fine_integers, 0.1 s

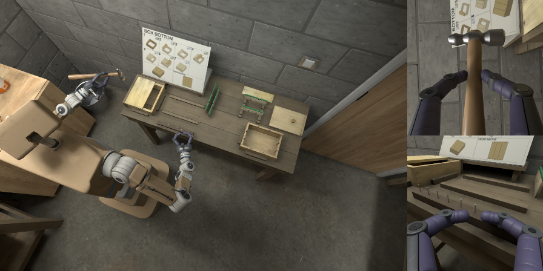R 377 -361 33, 86 49 -13, 50 -87 0, 14, tips 0 -16 130, 0 15 130. L 500 148 210, 90 -43 0, 0 1 -100, 15, tips 0 15 145, 0 -17 146. Base. Camera -14 -662 1385, 29 12 -95, 35 -94 -1
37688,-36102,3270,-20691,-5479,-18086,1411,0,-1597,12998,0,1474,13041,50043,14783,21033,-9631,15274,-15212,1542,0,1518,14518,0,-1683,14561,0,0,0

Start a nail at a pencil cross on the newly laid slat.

38537,-35687,2900,-20715,-5495,-18067,1410,0,-1604,12998,0,1546,13007,50018,14785,21142,-9645,15205,-15288,65,0,-1070,13144,0,2116,12267,3,16,2
